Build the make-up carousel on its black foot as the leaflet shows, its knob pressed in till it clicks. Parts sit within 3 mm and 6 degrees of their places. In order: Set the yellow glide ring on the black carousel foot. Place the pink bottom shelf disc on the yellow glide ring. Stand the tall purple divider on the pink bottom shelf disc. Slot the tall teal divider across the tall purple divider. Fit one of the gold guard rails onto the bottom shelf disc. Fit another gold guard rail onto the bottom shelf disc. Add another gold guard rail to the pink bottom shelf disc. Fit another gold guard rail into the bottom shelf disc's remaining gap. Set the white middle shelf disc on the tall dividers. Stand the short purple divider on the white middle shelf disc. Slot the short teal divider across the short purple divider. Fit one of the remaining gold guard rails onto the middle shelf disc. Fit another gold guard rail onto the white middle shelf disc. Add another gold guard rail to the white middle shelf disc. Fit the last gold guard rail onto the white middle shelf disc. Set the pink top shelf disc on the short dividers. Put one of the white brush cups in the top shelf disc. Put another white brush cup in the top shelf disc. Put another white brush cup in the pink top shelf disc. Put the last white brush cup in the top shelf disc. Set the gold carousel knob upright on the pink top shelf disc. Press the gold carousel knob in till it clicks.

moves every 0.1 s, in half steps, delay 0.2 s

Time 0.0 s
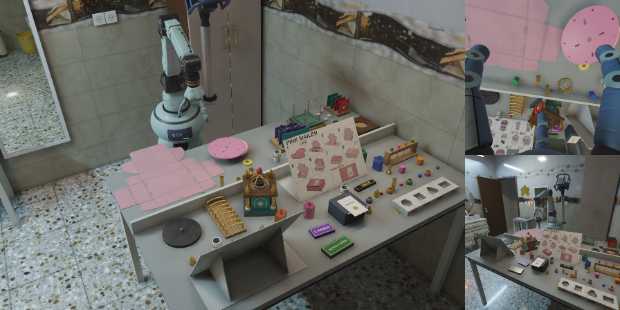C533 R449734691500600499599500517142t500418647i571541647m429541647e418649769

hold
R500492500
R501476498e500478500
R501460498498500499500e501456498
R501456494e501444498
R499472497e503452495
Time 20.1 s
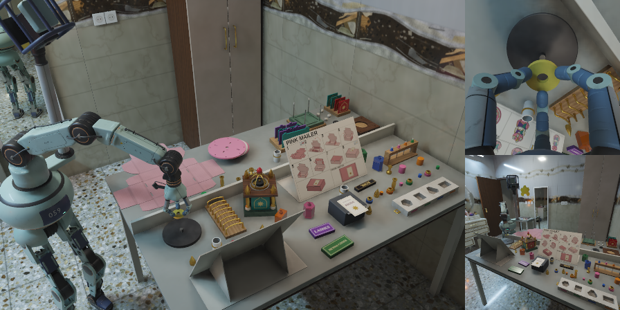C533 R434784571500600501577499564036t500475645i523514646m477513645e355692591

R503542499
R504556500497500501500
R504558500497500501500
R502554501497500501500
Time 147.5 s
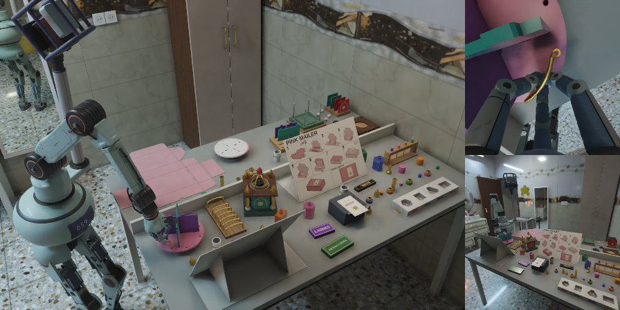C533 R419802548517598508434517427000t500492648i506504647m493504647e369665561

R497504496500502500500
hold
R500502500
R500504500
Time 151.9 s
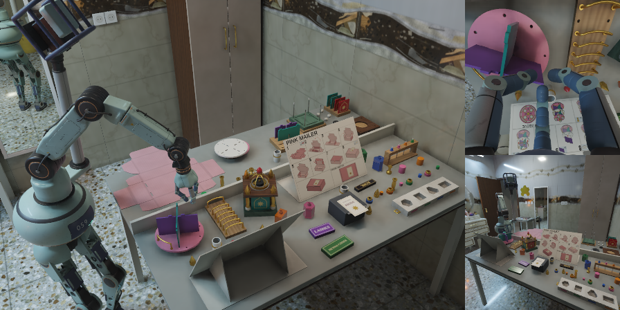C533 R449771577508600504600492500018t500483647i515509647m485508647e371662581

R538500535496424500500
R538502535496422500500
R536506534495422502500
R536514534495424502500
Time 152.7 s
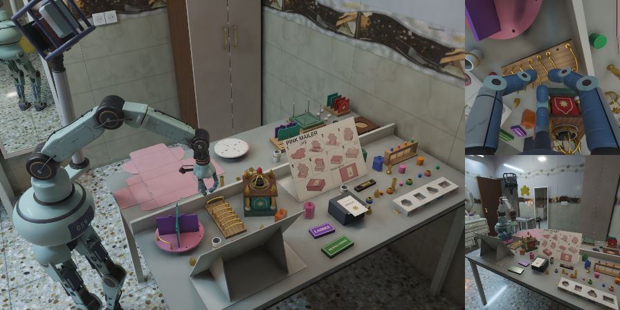C533 R465774592503600501537498593018t500483647i515509647m485508647e384676589

R528528527499438502500
R525524521498448499500
R522520519500456500500
R516516516500466500500
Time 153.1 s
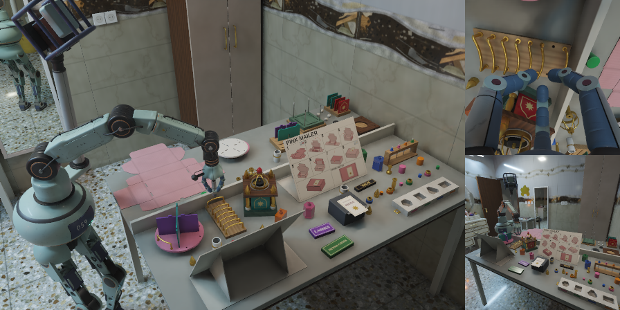C533 R472781599500600501485499599018t500483647i515509647m485508647e390688593

R512512511500476500500
R506506506500486500500
hold
hold
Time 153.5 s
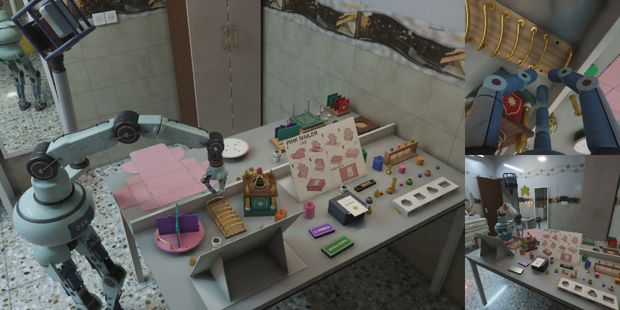C533 R476784603500600500459500591018t500483647i515509647m485508647e393696595

R498520499
R499540497
R501552498
R501556498
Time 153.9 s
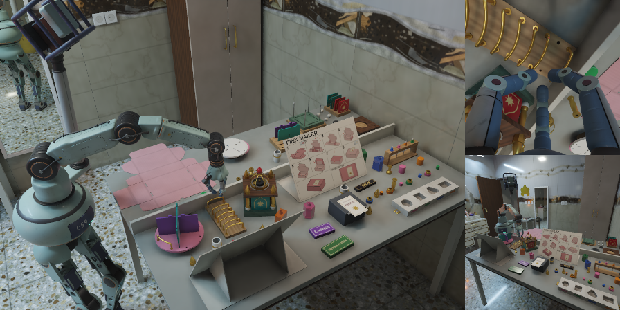C533 R476786603500600500457500590018t500483647i515509647m485508647e393697595

R499552497498500499500
R501544498
R500532500
R500524500
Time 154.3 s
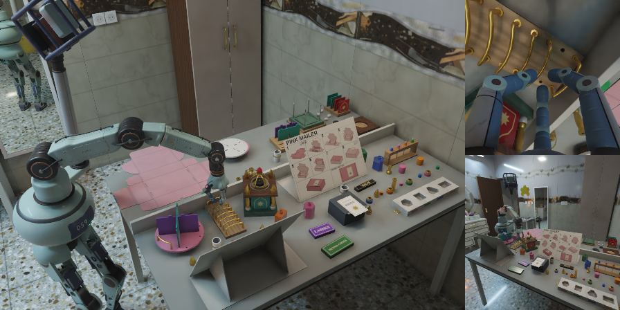C533 R476798602500600500457500590018t500483647i515509647m485508647e395703595

R498514499
hold
hold
hold
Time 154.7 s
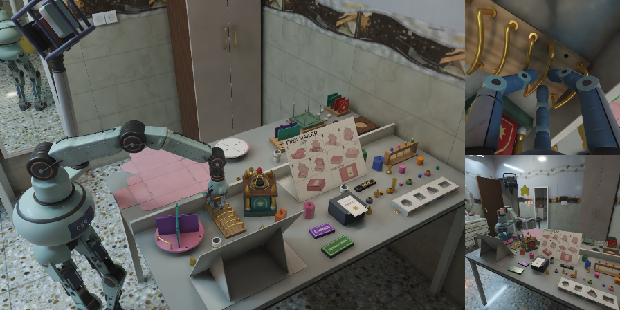C533 R476803602500600500457501590018t500483647i515509647m485508647e396706595

Rt500505500i495497500m504497500
hold
Rt500505500i495497500m505497500
Rt500501500i495497500m505497500
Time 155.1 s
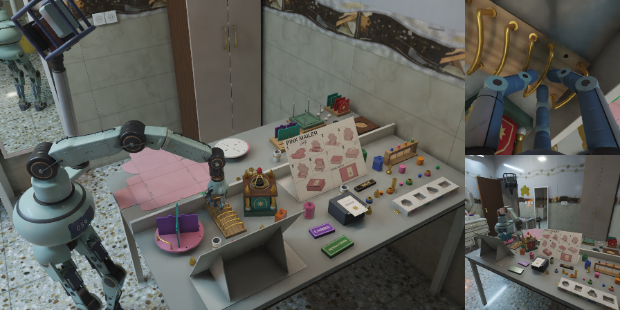C533 R476803602500600500457501590014t500486647i513508647m487507647e396706595

Ri494496499m506497499
Ri494496499m506496499
Rt500503498i497498498m503498498
Rt500507497i494496496m505496496
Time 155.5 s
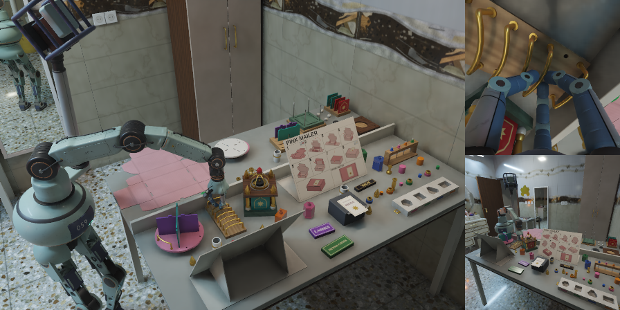C533 R476803602500600500457501590006t500486648i508505648m492505647e396706595

Rt500510495i490494493m509494493
Rt500511495i489493493m511493493
hold
hold
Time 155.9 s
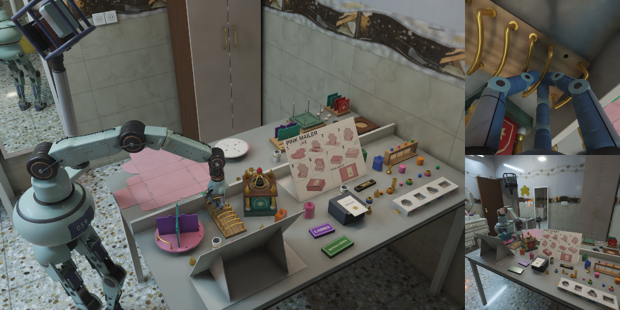C533 R476803602500600500457501590003t500487647i506505646m494505646e396706595

R502474501
R502442501
R500414500500506500500
R499396497502516501500
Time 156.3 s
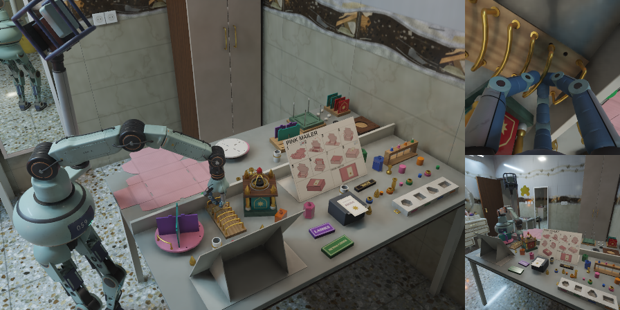C533 R476799602501600500457501590002t500488647i506505646m494505646e396705595

R493390487501536503500
R489400475501556503500
R484428463501566503500
R478452453500570504500
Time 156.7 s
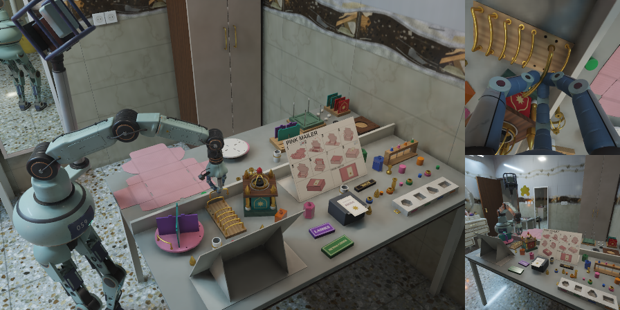C533 R475777600500600500476500597002t500488647i506505646m494505646e392693594

R476464448500572504500
R475466447501574503500
R475472447501574503500
R475480447500574504500
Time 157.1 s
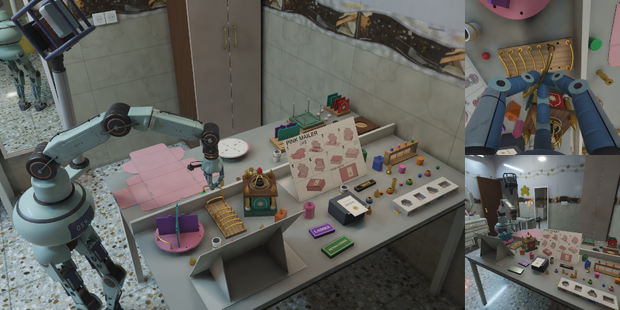C533 R470766590498600501529499596002t500488647i506505646m494505646e388683589

R476490448499574506500
R475496450497572505500
R474500449497572505500
R475500447497574505500
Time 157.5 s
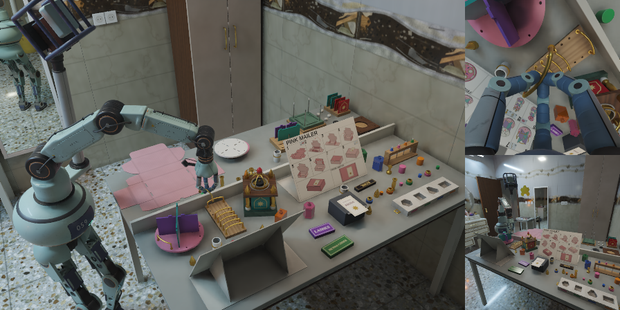C533 R465762578496600503576501565002t500488647i506505646m494505646e384677583

R476500448497574505500
R475502447497574505500
R475506450497570505500
R476512452497568505500
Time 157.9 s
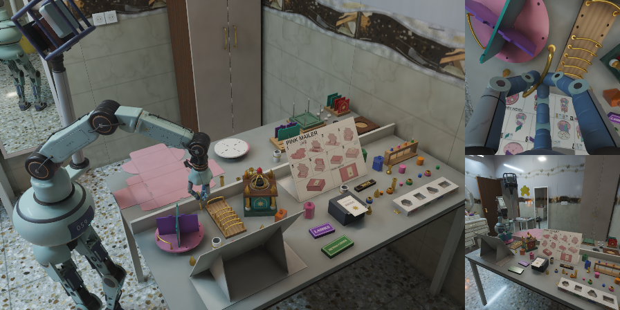C533 R459762566495600504599505514002t500488647i506505646m494505646e381674577

R480516454498564503500
R481516460498558503500
R485514466497548505500
R486512472498540503500
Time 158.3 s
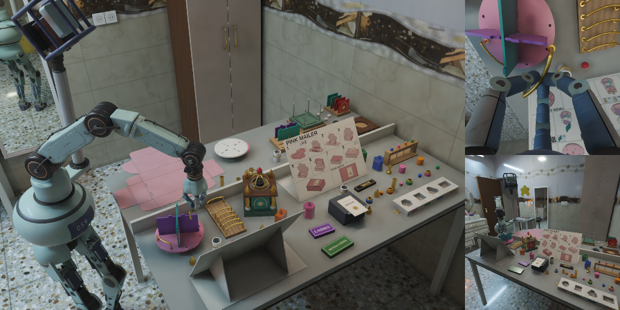C533 R455765556494600505593508464002t500488647i506505646m494505646e379673572

R489510478499530502500
R491508483499522502500
R496504491499514502500
hold
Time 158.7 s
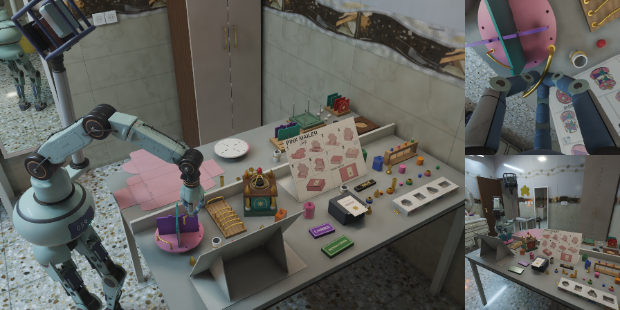C533 R452768550493600506579509439002t500488647i506505646m494505646e378673568

R500500500
hold
R500504500
R500522500
R499544502503500499500
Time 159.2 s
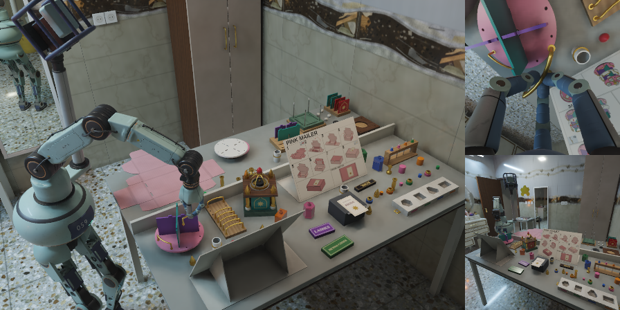C533 R451768549493600506576509436002t500488647i506505646m494505646e378674567

R500560500
R500564500
R500568500
R500564500
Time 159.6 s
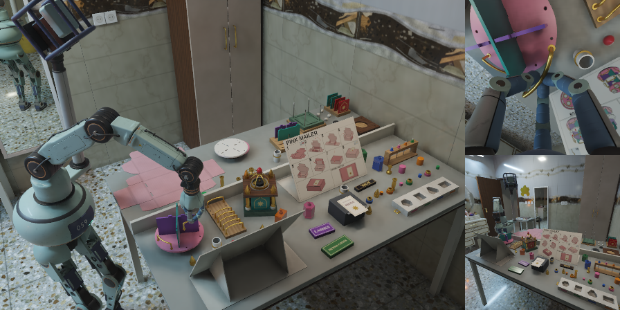C533 R451776549493599507576510436002t500488647i506505646m494505646e380677567

R498558499
R498548499
R500536500
R500524500
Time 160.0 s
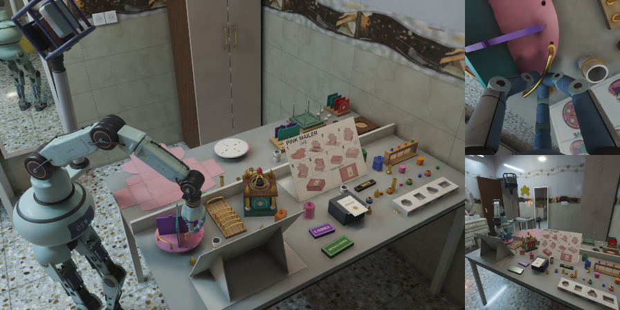C533 R451791549493599507576510436002t500488647i506505646m494505646e384684565

R500512500
hold
hold
hold
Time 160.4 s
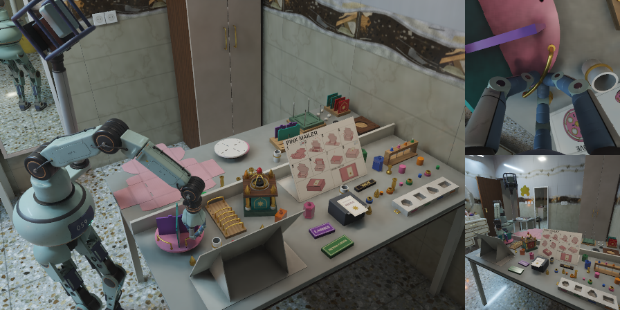C533 R451797549493599507576510436002t500488647i506505646m494505646e386687565

R500502500501500498500
R500506500502500497500
hold
hold
hold
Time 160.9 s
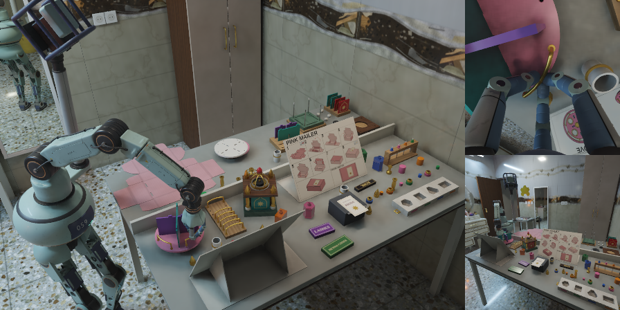C533 R451797549494600508577509436002t500488647i506505646m494505646e386687565

R500502500
R500504500
R500506500
R500508500
R500508500
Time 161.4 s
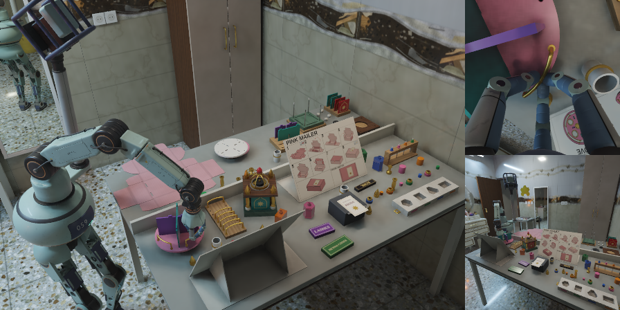C533 R451798549495600508577509436002t500488647i506505646m494505646e386687565

R500506500
R500506500
R500506500
R500504500
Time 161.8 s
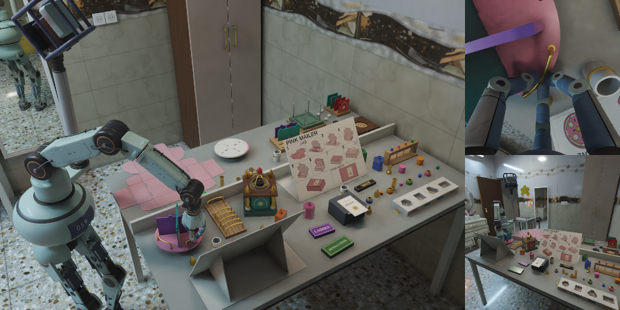C533 R451800549495600508576509436002t500488647i506505646m494505646e386688564

R500502500
hold
hold
Rt500508496i492494494m508494495
Rt500503498i498498497m501498498
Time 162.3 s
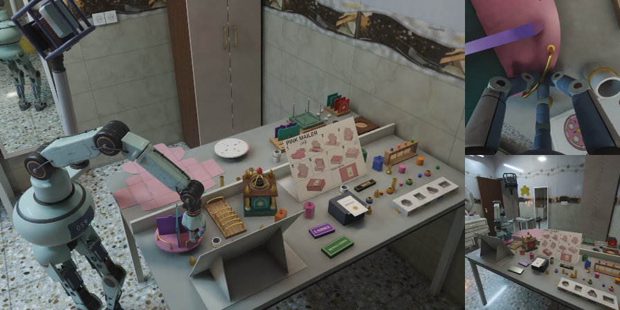C533 R451800549495600508577509436002t500488647i506505646m494505646e386688564

Rt500497500i506502500m494502500
Rt500496500i508504501m492504501
Rt500496500i509504501m491504501
hold
Rt500499500i502501500m498501500
hold
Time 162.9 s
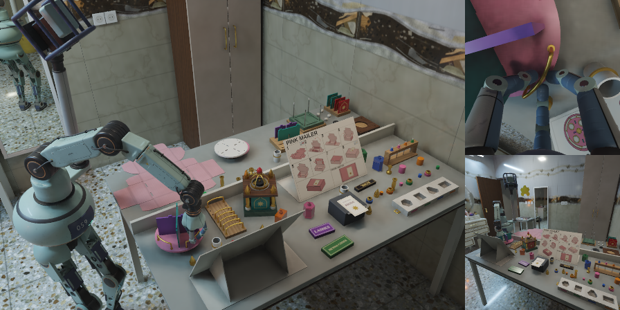C533 R451800549495600508577509436015t500484647i513508646m487508646e386688564

hold
R503500499
R504500497
hold
hold
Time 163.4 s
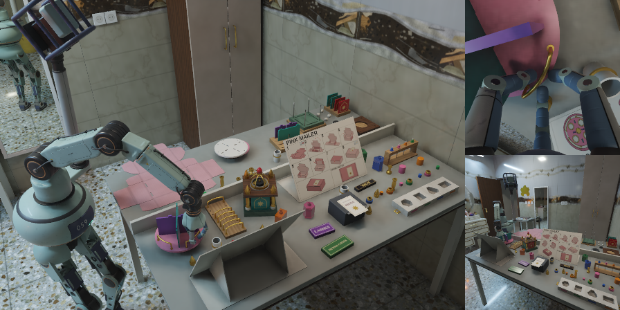C533 R452800549495600508577509436019t500483647i515509646m485509646e386689564

hold
R500474500
R500442500
R500410500500498500500
R503396504502494501500
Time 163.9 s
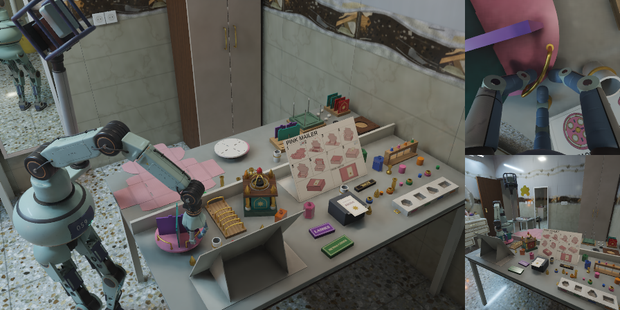C533 R452798549495600508576509436019t500483647i515509646m485509646e386688564

R511406518502472497500
R518426533501446494500
R524458543501432494500
R526482544501428494500
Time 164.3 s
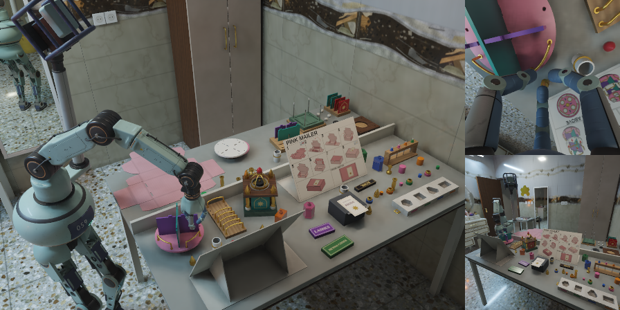C533 R453778551495600508582508444019t500483647i515509646m485509646e381677567

R528492545501426494500
R528492545501424494500
R528496545501424494500
R527498547501424494500
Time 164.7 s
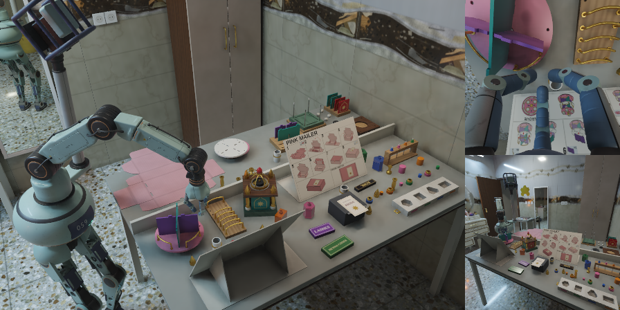C533 R458772560496600506600504494019t500483647i515509646m485509646e382676572

R526500544500426496500
R526502544500428496500
R526502544500426496500
R526504544500426496500
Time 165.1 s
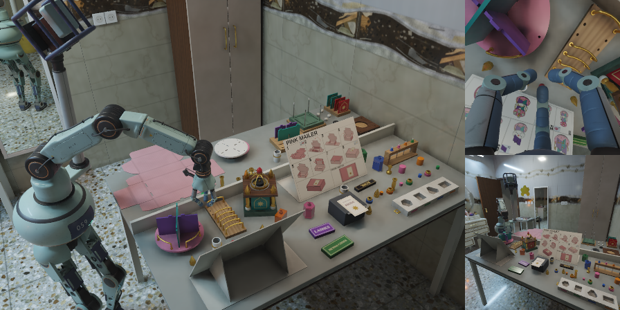C533 R464771570497600505587500550019t500483647i515509646m485509646e385679578

R526516544500426496500
R528524545500426496500
R527530547500426496500
R525532541500430496500
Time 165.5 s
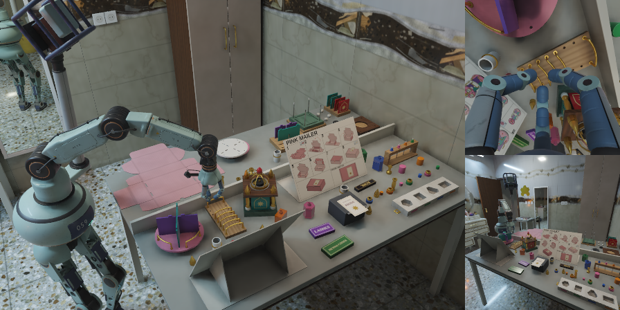C533 R469772580498600503546498589019t500483647i515509646m485509646e388684583

R522530538499434497500
R520528534499440497500
R517524530499450497500
R514520524499460497500
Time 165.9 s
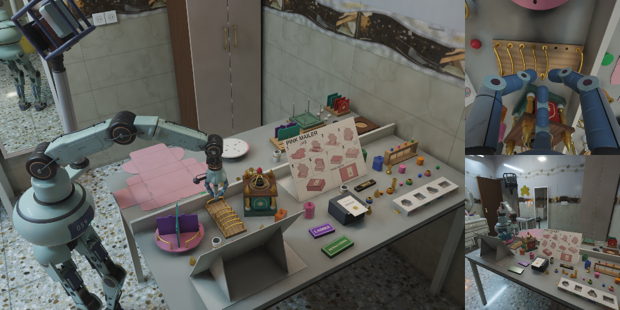C533 R475779590499600502494498600019t500483647i515509646m485509646e392693588

R512516520499468497500
R509512517499476497500
R505506507500486500500
hold
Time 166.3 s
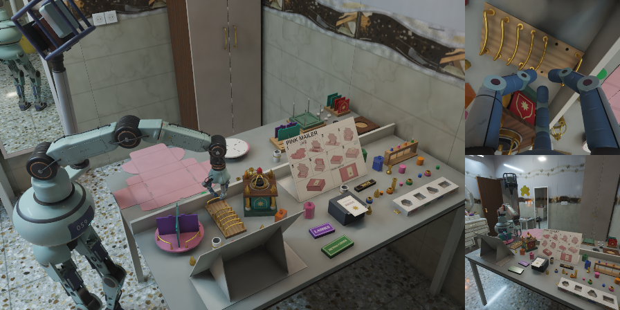C533 R478784595500600501462500593019t500483647i515509646m485509646e394699591

R500500500
hold
hold
hold
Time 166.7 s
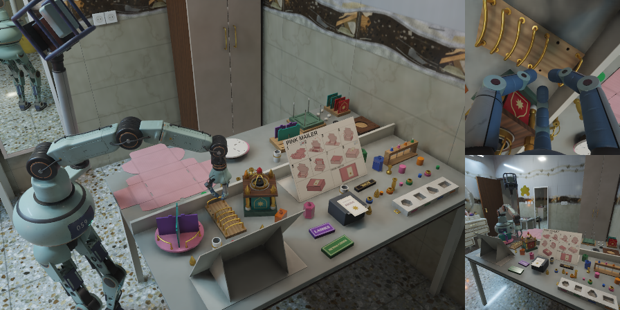C533 R479785597500600500456500590019t500483647i515509646m485509646e395700592

R501520498
R499540497
R499552497
R501556498498500499500
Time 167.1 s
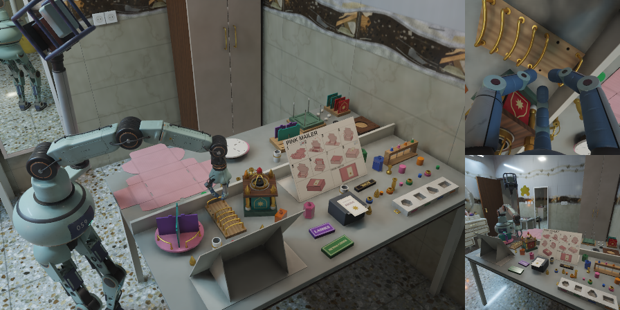C533 R479786597500600500456500590019t500483647i515509646m485509646e395701592

R501552498
R501544498
R501532498
R500526500
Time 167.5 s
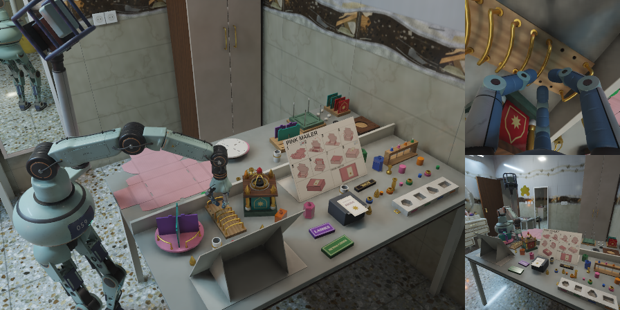C533 R479798596500600500456500590019t500483647i515509646m485509646e396707592

R500512500
R500504500
hold
hold
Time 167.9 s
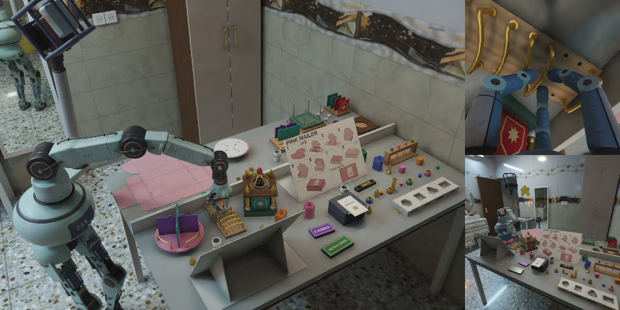C533 R479803596500600500456500590019t500483647i515509646m485509646e397711592

Rt500505500i496497500m504498500
hold
Rt500505500i496497500m504498500
Rt500505500i495497500m504497500
Rt500500499i500500499m504497500
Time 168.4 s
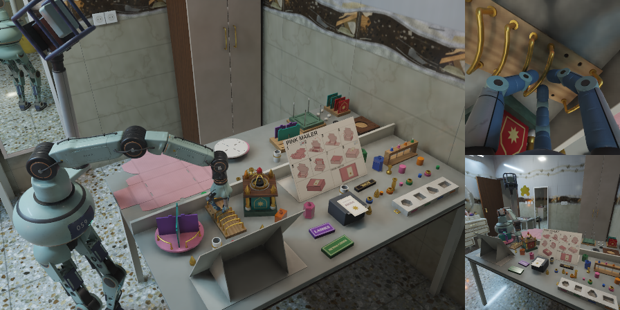C533 R479803596500600500456500590013t500486647i513507647m487508646e397711592

Rm504497500
Rt500499499i501500499m505496499
Rt500501500m501499499
Rt500505498i496497498m504497497
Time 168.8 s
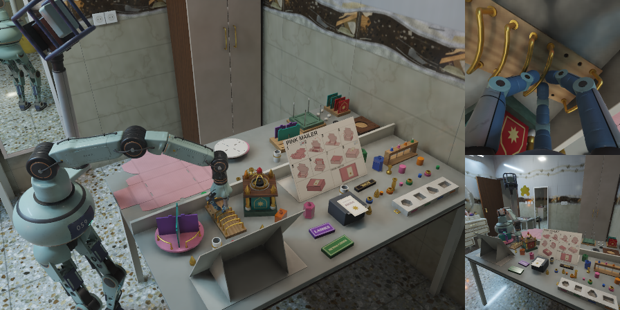C533 R479803596500600500456500590009t500486647i511507646m491506647e397711592

Rt500509496i492495496m507495495
Rt500510495i490494494m510493493
Rt500508496
Rt500508496i493495496
